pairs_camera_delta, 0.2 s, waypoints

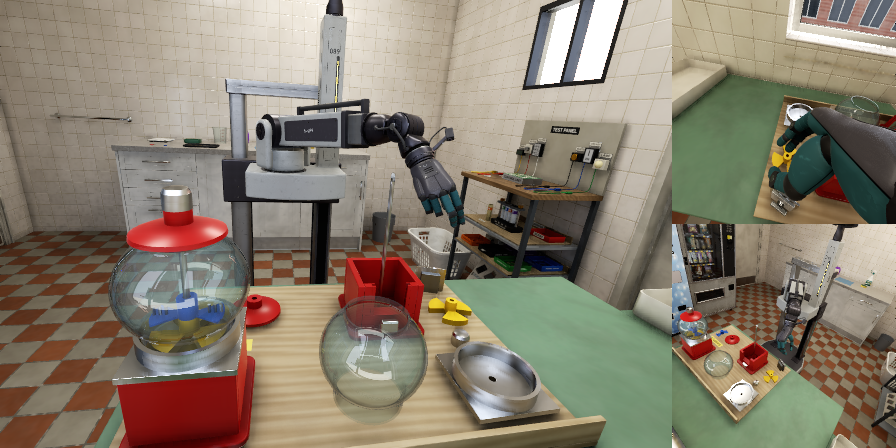R 261 -18 722, 43 83 35, 0 39 -92, 32, tips 16 25 120, 23 72 123, 6 72 122, -8 31 77, -18 32 69. Base. Camera 401, 6 -95 -32

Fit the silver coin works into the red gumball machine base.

position x=-17 y=+41 z=+21 rotation rx=-0.6 ry=+2.1 rz=+12.5 grip=+12 thumb thumb_x=-1 thumb_y=-7 thumb_z=+2 index index_x=+0 index_y=+5 index_z=+0 middle middle_x=+1 middle_y=+5 middle_z=+1 ring ring_x=-1 ring_y=+0 ring_z=+1 little little_x=+0 little_y=+1 little_z=+2
